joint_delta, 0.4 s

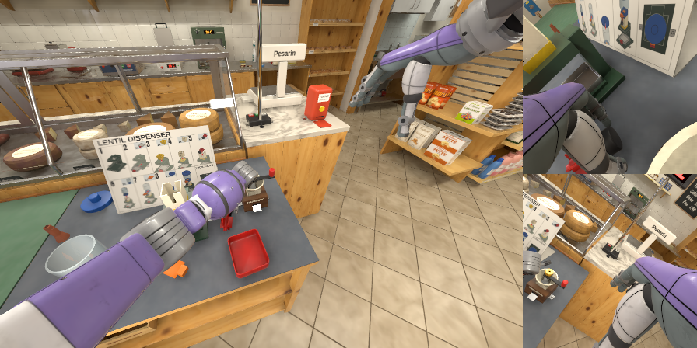R joints 97 59 -40 116 -100 94 -149, 457 -221 464, 8 4 -100, 94 32 9, 96, tips 15 -12 123, 21 106 124, 4 106 125, -13 107 122. L joints 69 3 -54 45 18 -100 125, 556 134 24, 0 -12 -99, 6 -99 12, 32, tips 15 -14 124, 15 -79 126, 6 -44 74, -10 -40 66. Torso joints 495. Base. Head 0 41. Camera 134 0 596, 75 0 -66, 0 -100 0

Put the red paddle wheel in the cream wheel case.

Rt500500500i500500500r500500500 L500500500501500499500491t500494500i500508500m500500500r500500499 B500500500
